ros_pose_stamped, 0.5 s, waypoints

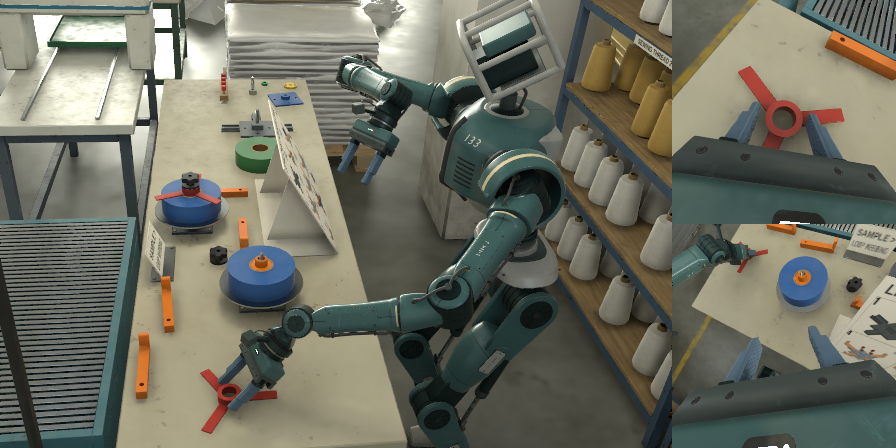R 378 9 296, 49 39 -78, 61 -79 -1, 66. L 683 417 20, 68 17 -71, 25 -97 1, 64. Base. Camera 683 1531 1139, -15 -83 -54, -99 14 6
right_pose: {position: {x: 0.3782, y: 0.0086, z: 0.2961}, orientation: {x: -0.893, y: -0.304, z: -0.312, w: 0.113}}
right_gripper: {position: 0.0657}
left_pose: {position: {x: 0.6826, y: 0.4169, z: 0.0199}, orientation: {x: -0.918, y: -0.120, z: -0.377, w: 0.044}}
left_gripper: {position: 0.0639}
base: {forward: 0.0000, left: 0.0000, turn_left: 0.000}

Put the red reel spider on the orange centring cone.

right_pose: {position: {x: 0.3781, y: 0.0087, z: 0.2961}, orientation: {x: -0.893, y: -0.304, z: -0.312, w: 0.113}}
left_pose: {position: {x: 0.6826, y: 0.4167, z: 0.0209}, orientation: {x: -0.917, y: -0.124, z: -0.377, w: 0.046}}
left_gripper: {position: 0.0389}
base: {forward: 0.0001, left: -0.0002, turn_left: 0.000}
